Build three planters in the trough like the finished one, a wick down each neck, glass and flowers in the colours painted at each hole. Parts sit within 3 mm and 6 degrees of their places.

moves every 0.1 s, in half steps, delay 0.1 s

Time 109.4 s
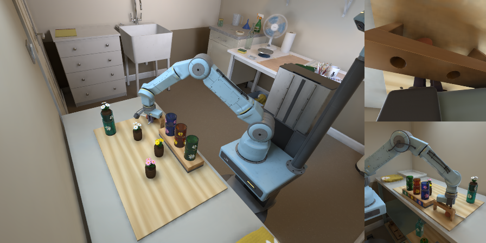C538 R464684481502600504588500452007e528586463

hold
R488494493
R473482484
R460460474500494500500
R452440469498488502500e495500488
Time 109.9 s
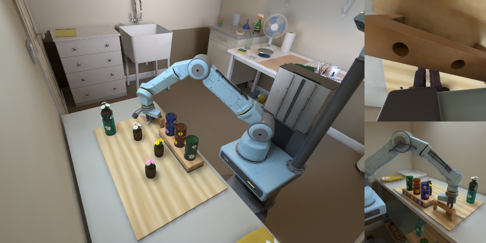C538 R462682479502600504588500453007e527587462

R439436456496480502500
R433454450496476502500
R437502450496474502500
R451546459494476500500
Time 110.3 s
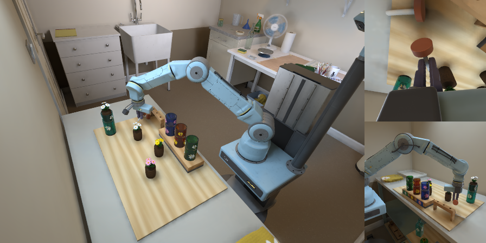C538 R449670471500600502594500465007e524589458

R471562478496484500500
R489556491
R500540500500498502500
R500526500
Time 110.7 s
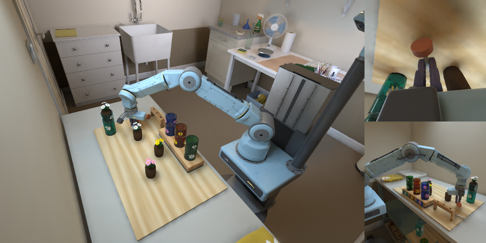C538 R442680465500600499597500476007e518600456

hold
R502504500500500500497
hold
hold
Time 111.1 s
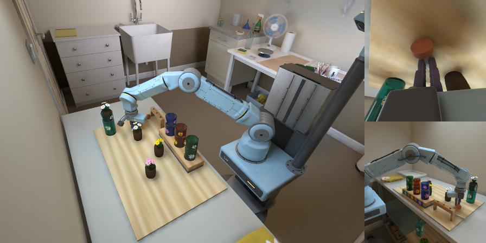C538 R442683465499600500597501477007e517601457

hold
R500502502
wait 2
R500502500500500500512
hold
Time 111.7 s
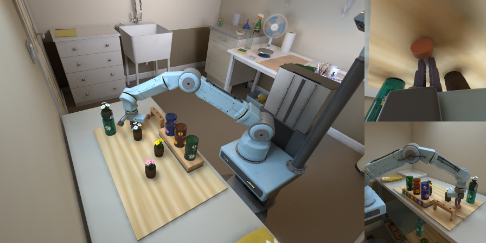C538 R442683465499600499597500477007e517601457

hold
hold
hold
hold
R496486502
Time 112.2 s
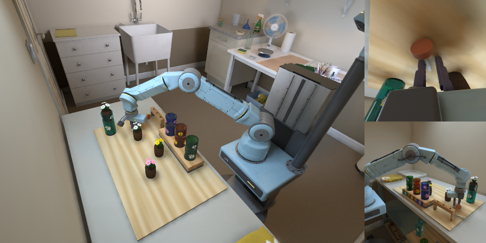C538 R442684465500600499597500477019e517601457

R494472502498500500500
R496458506492500503500
R499452512484500503527
R501460520476498506500
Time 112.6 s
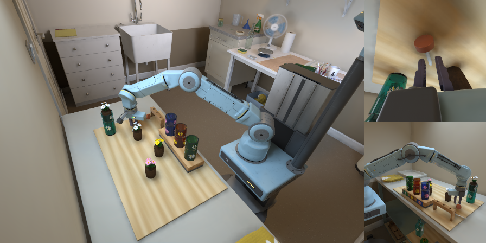C538 R442678465499600497597501477019e518599457

R502476526470498506500
R504486532466498508500e518518569
R504492532466498508500e519524571
R504494534466500508500
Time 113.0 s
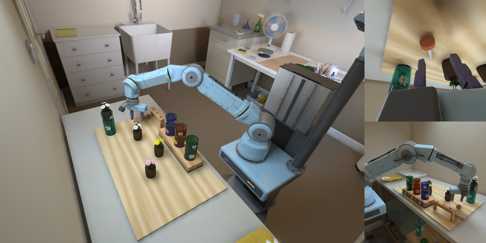C538 R442672471495597477598500478046e522600469

R502496532468500508500
R502500528472498506500
R501500522478498505500
R501502516486500505500
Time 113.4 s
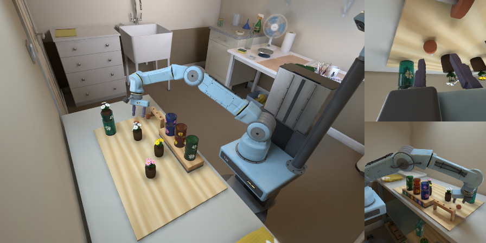C538 R443671478490589455598500479046e524607481

R503504512492500503500
R500504506
R500502502498500500500
hold
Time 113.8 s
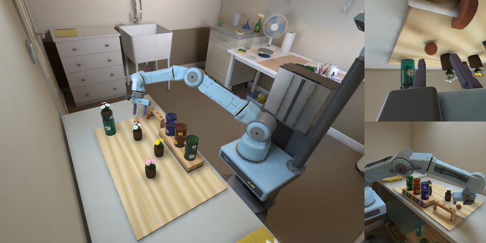C538 R443671480488585449598501479046e525610484

hold
hold
hold
hold
R491518489498498500500
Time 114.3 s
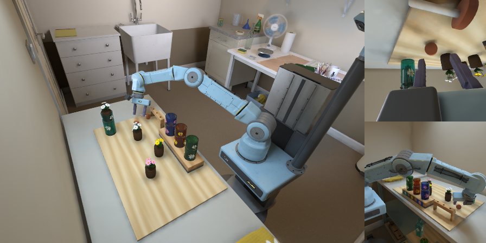C538 R443672480488585448598501479046e525610484

R484536477496498500500
R486544471
R494538474
R501530480
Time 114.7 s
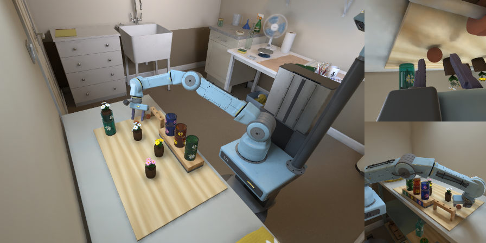C538 R441679476489584447598501480046e523615483

R501518486
R502506496
R500504498
hold
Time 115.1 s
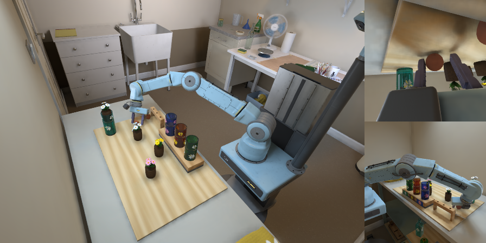C538 R441682473489584447598501480046e522615483

R500500500500500500484
hold
hold
hold
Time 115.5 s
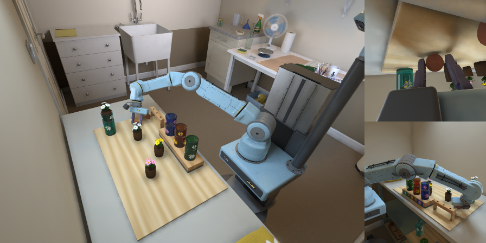C538 R441682473489584447598501480032e522615483

R500500500500500500497
hold
hold
R500500500500500500496
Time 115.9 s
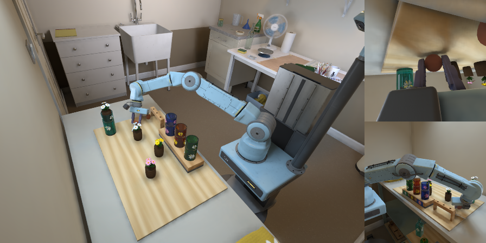C538 R441682473488584447598501480030e522615483

R500500500500500500509
hold
hold
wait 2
R500482500
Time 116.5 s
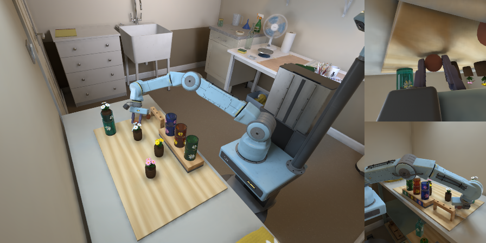C538 R441682473488584447598501480030e522615483

R502462498502500500500
R506436498508500499500
R510418495516498497500
R517406491526498496500
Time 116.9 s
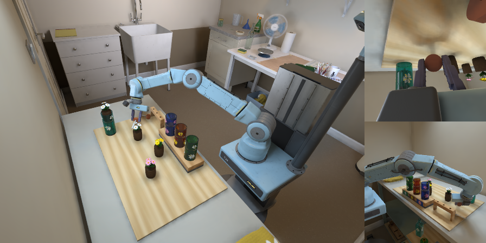C538 R441675473489585449598501480030e524609481

R527408484532498494500
R535412480536498494500e533406448
R539416475538498494500
R546420471538496494500
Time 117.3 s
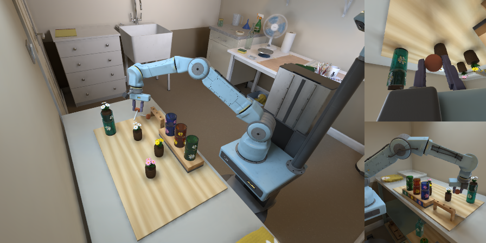C538 R447655470492595469598502482030e529590471

R550424467536496494500
R556430464536498494500
R560434460538498494500
R561438456538496494500
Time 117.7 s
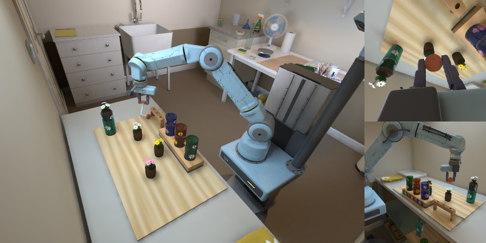C538 R458638463496600495599503484030e539571456

R565440454538496494500
R567446454536498494500
R569450449536498494500e559458446
R571458447538498494500
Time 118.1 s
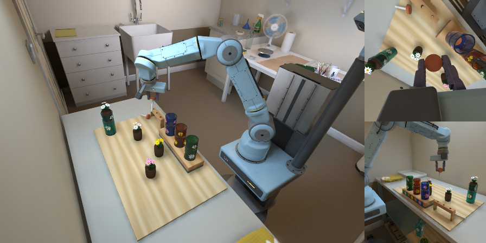C538 R472625453500597523599503488030e551559441

R575464445538498494500
R577472443538498494500
R577482443538498494500
R575498443536498494500
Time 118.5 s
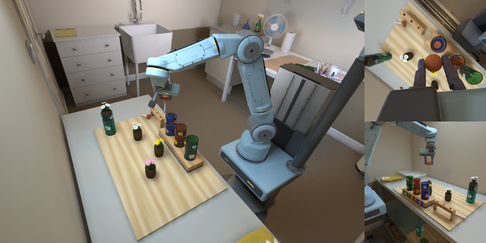C538 R488617442503587549599503490030e564551431

R571516445534498494500
R553536458528498494500
R534548474520498497500
R517542487
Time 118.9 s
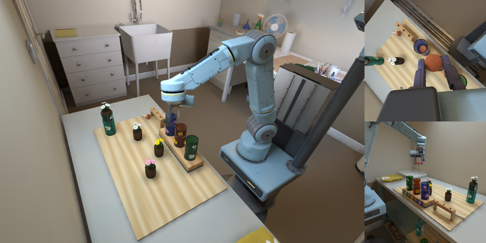C538 R503620431504573569600501492030e569550423

R506528494502500498500
R502516498
R500506500500500500500
hold
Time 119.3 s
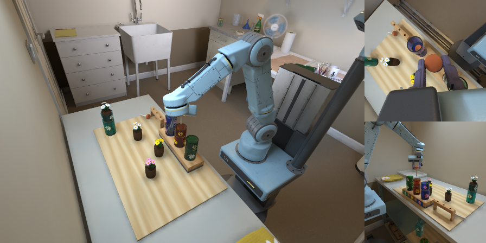C538 R505627430505569572600500492030e567551421

hold
hold
R500518500502500500500
R500538500504500500500e476510502
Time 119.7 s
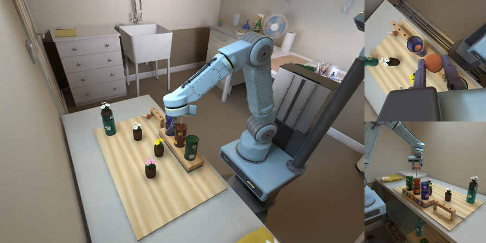C538 R505627430505569572600501492030e567551422

R498554500
R500558502
R500552500
R500544500
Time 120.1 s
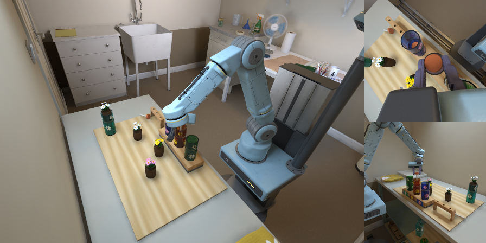C538 R505639430505568573600501492030e561554421

R500532500
R500520500
hold
hold
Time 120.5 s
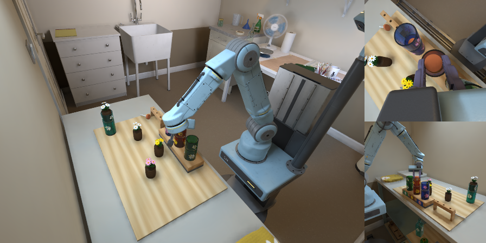C538 R505645430505568573600501493030e556556420

hold
R500500500500500500510
R500500500500500500506
hold
hold
